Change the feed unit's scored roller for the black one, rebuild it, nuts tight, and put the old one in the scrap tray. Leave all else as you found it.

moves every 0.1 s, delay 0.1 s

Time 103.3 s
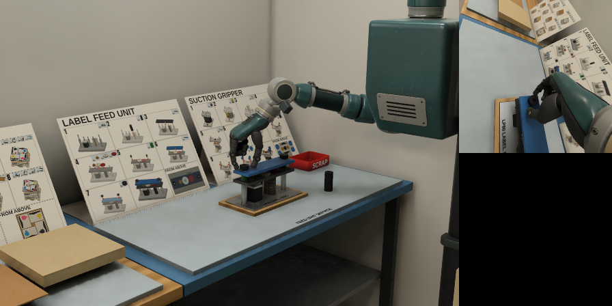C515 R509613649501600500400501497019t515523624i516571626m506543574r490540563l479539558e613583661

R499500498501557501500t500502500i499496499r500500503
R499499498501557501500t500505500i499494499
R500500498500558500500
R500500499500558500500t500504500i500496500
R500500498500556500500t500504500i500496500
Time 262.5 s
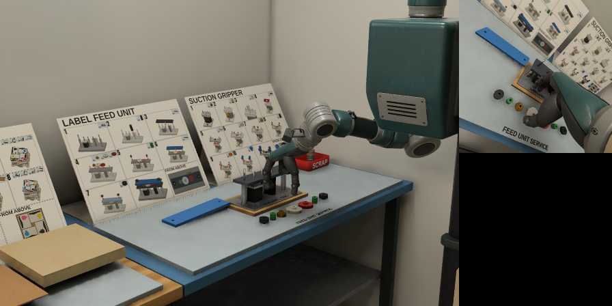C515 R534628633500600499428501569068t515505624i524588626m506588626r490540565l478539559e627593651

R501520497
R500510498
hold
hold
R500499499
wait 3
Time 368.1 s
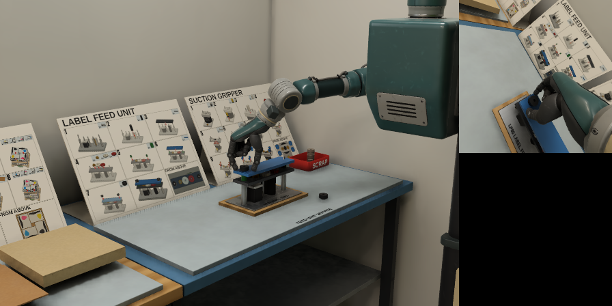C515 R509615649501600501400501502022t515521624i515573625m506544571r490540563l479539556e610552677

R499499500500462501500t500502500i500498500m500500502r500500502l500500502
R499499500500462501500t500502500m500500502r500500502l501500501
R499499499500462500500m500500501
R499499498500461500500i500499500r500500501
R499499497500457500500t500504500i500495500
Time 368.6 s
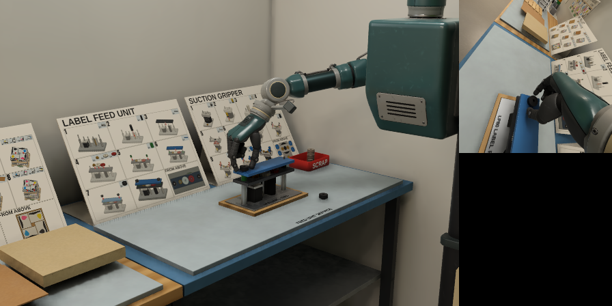C515 R509615649501600500417501444019t515523624i515571625m506543574r490541566l479539559e607550676

R500500497500452500500
R500500497501448500500t500504500i500495500e454500484
R500500498501446500500t500504500i500495500
R499500498501457500500t499499500i500495500
R499500497500476500500t499500500i500499500
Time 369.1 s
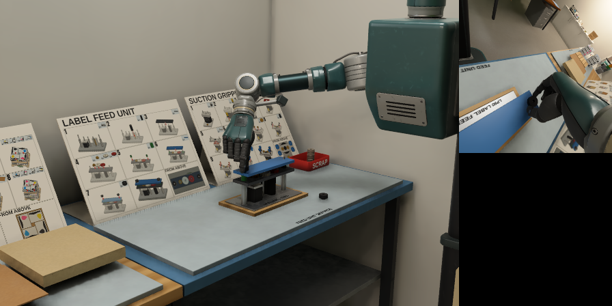C515 R509614649500600500497500400013t516527625i515565626m506543574r490540566l479539559e584552667

R501500499t500509498i501493498m500500499r500500499
R502500500501501499500t501517496i502486495m500500497r500500497l500500498
R501500500501516499500t502519495i503483494
R501500499500535500500t502515496i502485495m500500497r500500497l501500497e532501516
R502500500500549500500t503517495i503484495m500500497r500500497
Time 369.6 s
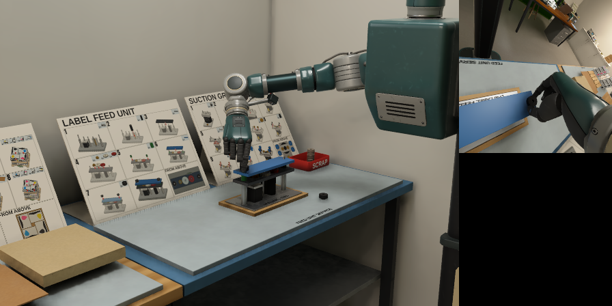C515 R508614648500600500495500400009t514529624i516562625m506543571r490540563l479539557e588552669

R502499500500554500500t505519494i503483494m500500497l501501497
R501499499499551500500t506519494i503482493m500500497r500500497
R502499498499546501500i502481492m500500497l500500498
R502499498500542501500t507518494m500500497r500501497l500500498
R502499497500539501500
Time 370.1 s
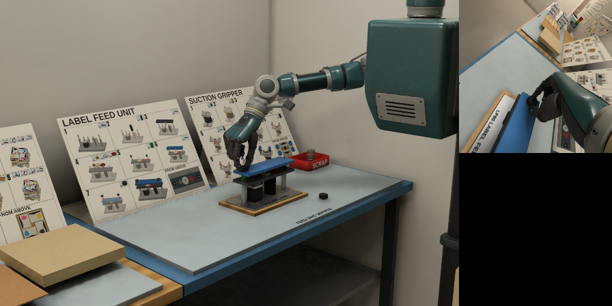C515 R508615649501600500420501440008t512530624i515562625m507544567r490540560l479539554e607550676

R502499497499537500500i503481493m500500497r500501498l500501498
R502499496499536500500
R502499496500538500500t507517495m500501498r500501498l500501499
R501499496500541500500
R501499496500545501500
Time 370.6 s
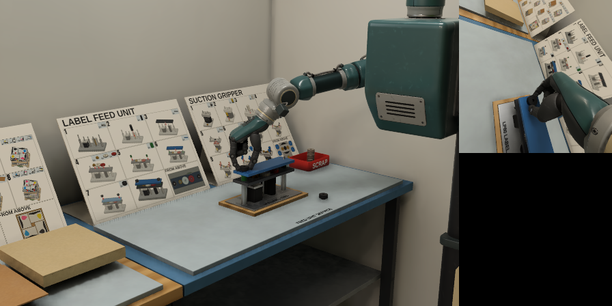C515 R509615650501600500400501496008t513530623i515563625m507544563r490542557l479540551e610550677

R501500496500549501500
R500500496500552500500
R500500497500554500500e463520482
R500500497500555500500
R500500497500555500500t509518494r499501500l500501500
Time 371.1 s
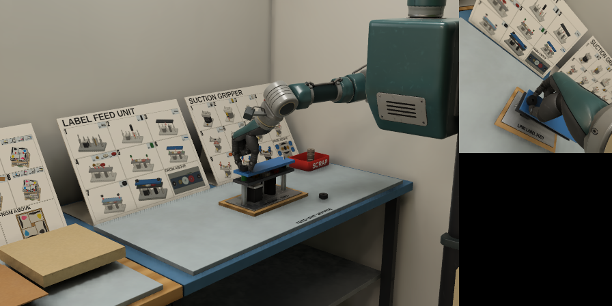C515 R510615650500600500440500580008t512530624i515562625m507545563r490542556l478541551e596563669

R499500497500546499500e463515476
R499500497501527499500
Rt512518494i503484494
hold
hold
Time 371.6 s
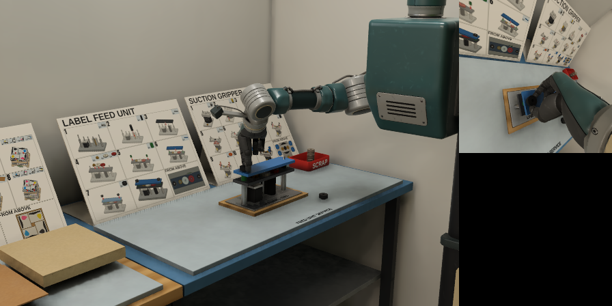C515 R510614649501600500488500599008t511530623i516561624m507545563r490543556l478542551e587567662

Rt508511497i501490497
R498499498t501502500i500498500
R498498498t499499500i499501500
R498497498t500499500i499501500
R499495498t502498500i500502500
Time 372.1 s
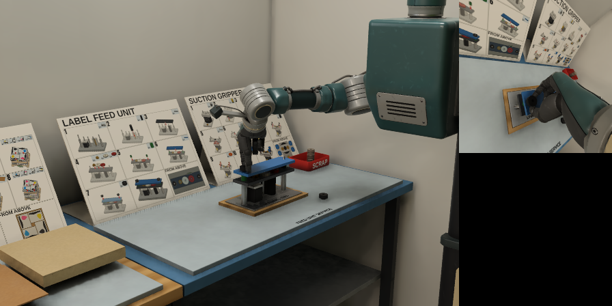C515 R510614649501600500488500599010t509529624i516563625m507545563r490543556l478542551e587567662

R501491498500499501500t502498500i500502500
R510486501500495501500t503495500i500505500m500500502r500499502l500499502
R520484505500490500500t503496500i500506500m500499507r501497504l501498503
R533490509500486500500i500504500m500498508r500498506l501498505
R542497512500483500500t502499500m500499507r500499503l500499504e553489523
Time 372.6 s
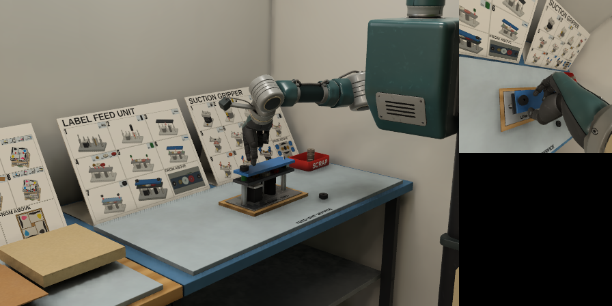C515 R515609651500600500479500598018t513523624i516569625m507544567r490541559l478540553e591565666

R547503513500481500500t502500501m499500505r500500502l500500502e562488521
R546505513501481500500r500500502l500500502e565487516
R546509512501481500500i500501500e567486510
R546510512500481500500r500500502
R546512512500481499500i499500500r500500502l501500502
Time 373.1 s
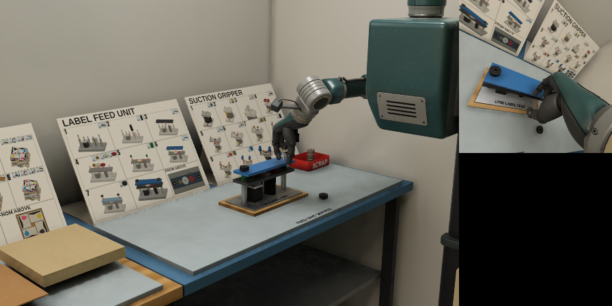C515 R539611659500600501448499585019t515523625i516571625m506543574r490540563l478539558e623558675

R545515512500481499500r500500502
R542520512500481500500
R539524511500481500500r500500501
R533529509500482500500
R525532507500483500500
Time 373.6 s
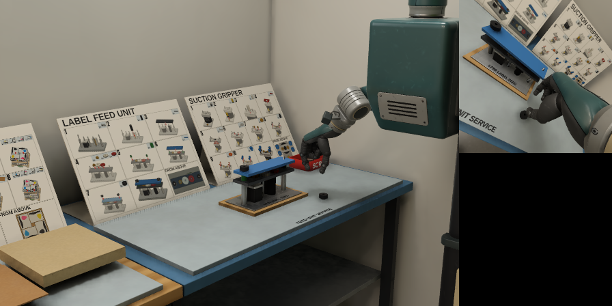C515 R561622666501600500422500563019t515523625i515571625m506543574r490540566l479539559e655549672

R514529504500487500500
R506521501500491501500
R501511499500495501500
hold
R500500499
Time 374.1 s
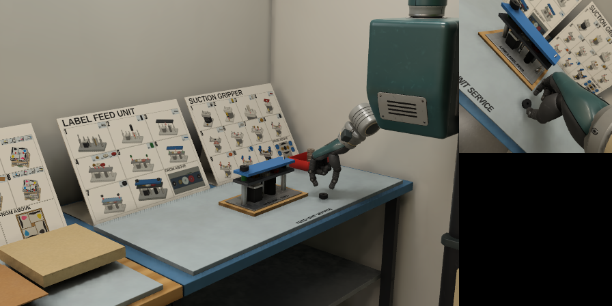C515 R566633667500600500412500547019t515523625i515571625m506543574r490540566l479539559e662548670

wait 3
R501503499
R501507499
R500512499
R499513499
R500512499
